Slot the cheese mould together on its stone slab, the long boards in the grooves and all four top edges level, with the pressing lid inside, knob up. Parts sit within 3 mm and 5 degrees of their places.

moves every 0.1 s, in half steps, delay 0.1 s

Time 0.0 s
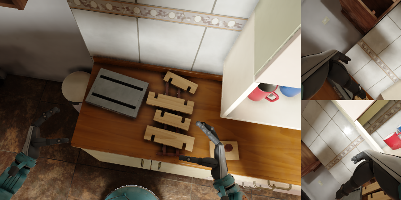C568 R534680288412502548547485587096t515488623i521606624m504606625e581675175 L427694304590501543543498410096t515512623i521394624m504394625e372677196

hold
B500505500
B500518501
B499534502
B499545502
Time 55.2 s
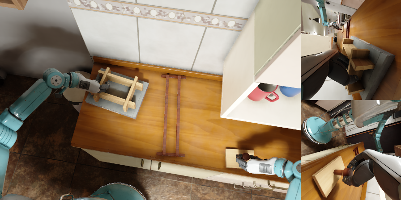C568 R599740284494586550401500488027t515524625i521567625m504566626e585686211 L447742365529579554409506541029t515474624i521430626m504430626e370705296

Rt500505499i500499500m500499499 Li500501500m500501500
Rt500511498i500499499m500499499
Rt501514497i500496498m500497499
R498490501m500496499 L499490498
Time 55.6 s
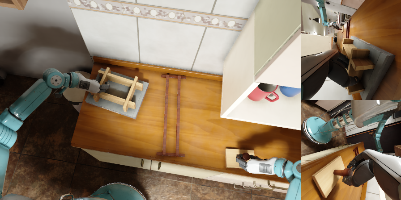C568 R599740284494586550401500488026t515525625i521566625m504566625e585686211 L447742365529579554409506541030t514475624i521431626m504431625e370705296

R498474501i499494499 L496476495
R493450504 L490454486
R478430511t500510498 L482434476
R457428523500502500500m500495498 L470426461
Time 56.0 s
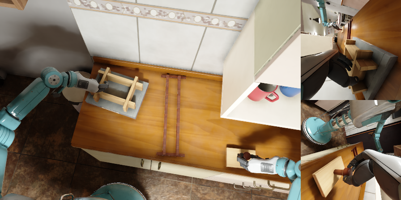C568 R599735284494587550401500488025t516526624i521566625m504566625e586683210 L447737364529579554409506541030t514476624i521431626m504431625e367704296

R430446538500504500500 L457430446
R412462547500506500500 L451436440
R407470551501506502500e500508508 L451440440
R407472553501506502500e499528517 L460450449
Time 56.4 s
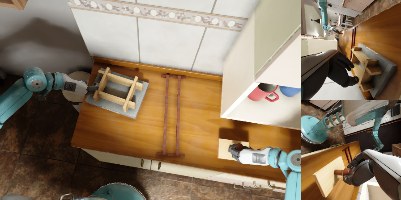C568 R585723291496587549400501491025t516526624i521566625m504566625e586676208 L438722354529578555409505541030t514476624i521431626m504431625e354699291

R405474553e496542530 L473462464e461476480
R405474553502504499500 L484478480
R407474553502506499500 L491492492
R407476553501506502500
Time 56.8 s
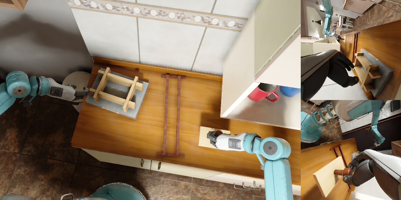C568 R565718302498587550400501495025t516526624i521566625m504566625e586684214 L432714346529578555409505541030t514476624i521431626m504431625e345694287

R405478553501506502500
R405480553501506502500
R405482553501506502500 L500500500
R403486552500506500500
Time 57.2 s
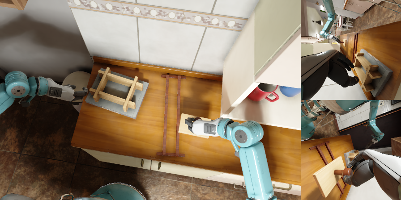C568 R545713314500587550400500499025t516526624i521566625m504566625e582693228 L432714345529579554409506541030t514476624i521431626m504431625e345694287

R403490552500506500500
R403494552502504501500
R405498553502506501500
R405500553500506500500
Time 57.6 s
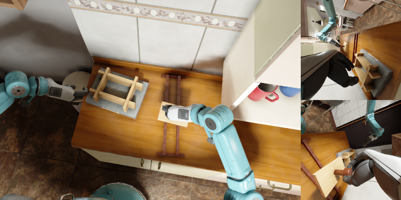C568 R525711325502587550400500503025t516526624i521566625m504566625e574698246 L432714345529579554409506541030t514476624i521431626m504431625e345694287

R403500554500506500500
R403502552t499510497i500494498m501496499
R403502552502506501500
R405500551502506501500
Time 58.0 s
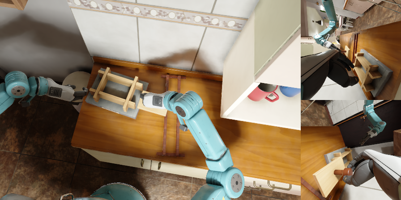C568 R504711337504587549400500507025t515526624i521566625m504566625e561700262 L432714345529579554409505541030t514476624i521431626m504431625e345694287

R405500551500506500500
R403502554500506500500
R403502554501506502500
R409506550502506501500
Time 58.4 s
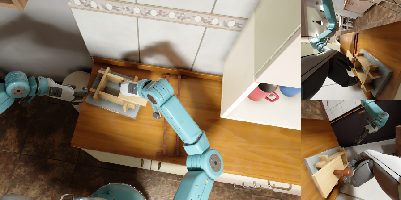C568 R483712348506587549401500512025t515526624i521566625m504566625e545698275 L432714345529579554409505541030t514476624i521431626m504431625e345694287

R414510547502504499500
R434520536500504500500
R466532520
R492530507
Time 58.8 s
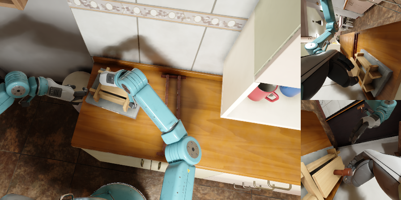C568 R465714358508587549401500515025t515526624i521566625m504566625e528695282 L431714345529579554409506541030t514476624i521431626m504431625e345694287

R502516501
R500504500
hold
hold
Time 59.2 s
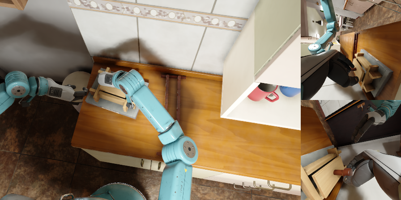C568 R464718359508587549401500516025t515526624i521566625m504566625e527697282 L432714345529579554409506541030t514476624i521431626m504431625e345694287

R504506499501498504500
R506514500502496508500
R504522501
R502528501501498502500
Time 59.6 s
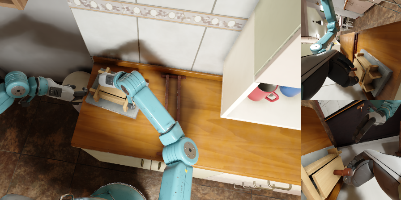C568 R465720359505587550401497514025t515526624i521566625m504566625e528699281 L432714345529579554409506541030t514476624i521431626m504431625e345694287

R500536500
R500542500
R500542500e504516493
R500536500t501510498m500495498e504512493
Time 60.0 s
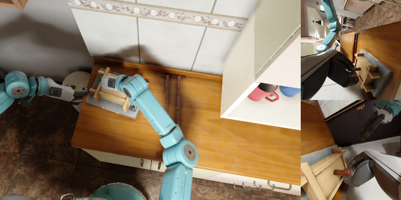C568 R465727359504587550401496513025t515526624i521566625m504566626e528703280 L432714345529579554409506541030t514476624i521431626m504431625e345694287

R502530499
R500522500
R500512500
hold
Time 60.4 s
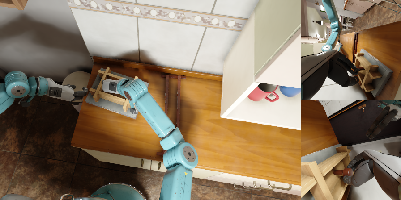C568 R465734359504586550401496514025t515526624i521566625m504566625e529705278 L432714345529579554409506541030t514476624i521431626m504431625e345694287

hold
Rt501508499i500496499m500497499
Rt500503500i500499500m500499500
Rt500499500i500501500m500501500
Rt500499500i500501500m500501500
Rt500498500i500502500m500502500
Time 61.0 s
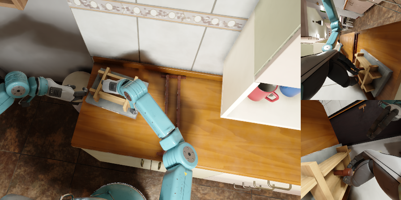C568 R465734359504586550401496514027t514524625i521567625m504567625e529705278 L432714345529579554409506541030t514476624i521431626m504431625e345694287

Rt500498500i500503500m500503500
Rt500494500i500506500m500507500
Ri500507500m500507500
Rt501496500
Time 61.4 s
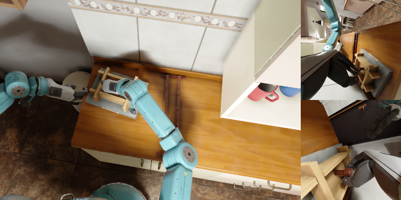C568 R465734359504587550401496514036t514521624i521571625m504572625e529706278 L432714345529579554409506541030t514476624i521431626m504431625e345694287

hold
Rm500501500
Ri500501500
R500498500
R499486498
R502468493
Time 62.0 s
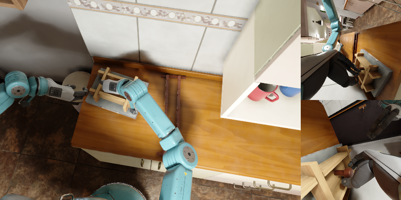C568 R465734359504587550401496513042t515518624i521576625m504576625e529705278 L432714345529579554409506541030t514476624i521431626m504431625e345694287

R508450483
R514438471
R526436455
R537440441
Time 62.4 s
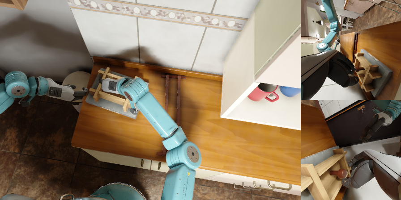C568 R466724356504586550401496513043t515518624i521576625m504576625e532703279 L432714345529579554409506541030t514476624i521431626m504431625e345694287

R542446439
R539452442
R529462456
R519476471
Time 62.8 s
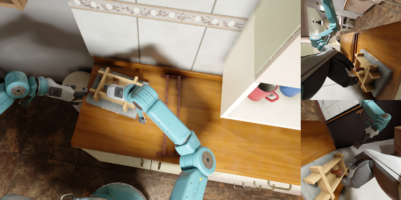C568 R474713343504586550401496514043t515518624i521576625m504576625e544701275 L432714345529579554409506541030t514476624i521431626m504431625e345694287

R509488487
hold
hold
hold
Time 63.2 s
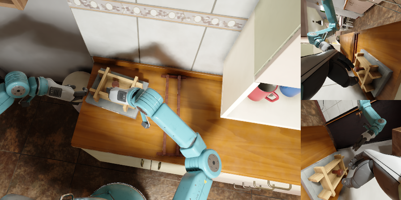C568 R477709339504586550401496513043t515518624i521576625m504576625e547700273 L432714345529579554409506541030t514476624i521431626m504431625e345694287

hold
hold
hold
hold
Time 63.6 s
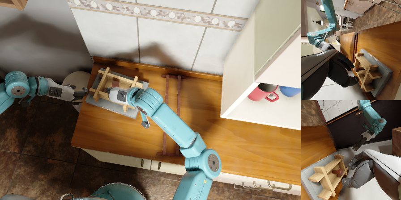C568 R477709339504587550401496513043t515518624i521576625m504576625e546700273 L432714345529579554409506541030t514476624i521431626m504431625e345694287

hold
hold
hold
hold
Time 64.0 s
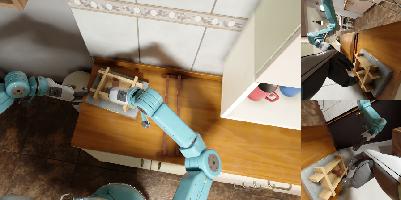C568 R477709339504587550401496513043t515518624i521576625m504576625e546700273 L432714345529579554409506541030t514476624i521431626m504431625e345694287

done
